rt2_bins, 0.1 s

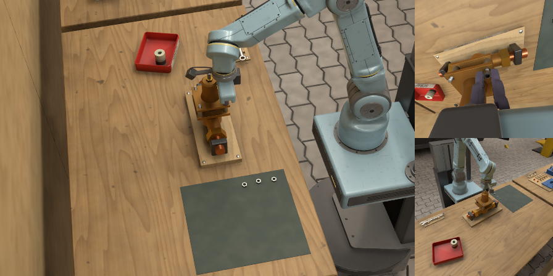R 482 -24 159, 0 -2 -100, 8 100 -2, 12. Base. Camera 693 1209 1480, -8 -64 -77, -98 18 -5

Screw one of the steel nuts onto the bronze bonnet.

0 129 128 128 128 128 147 160 128 128 128
